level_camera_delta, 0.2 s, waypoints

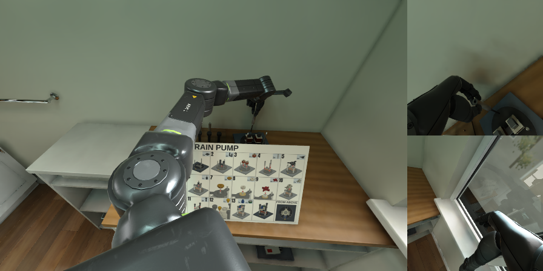R 497 177 -88, 0 100 0, 91 0 42, 96, tips 15 -12 123, 21 106 124, 4 106 125, -13 107 122, -28 104 102. L 272 464 717, 1 100 5, -14 5 -99, 5, tips 15 -36 124, 23 -57 126, 5 -55 125, -10 -43 56, -22 -41 51. Base. Head 65 41. Camera 1485, 0 65 76, 100 0 0

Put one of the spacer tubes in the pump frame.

R500500500500500500500 L500541499500500500495t503483494i498512495m500506497r500500500l500500500 B500500500
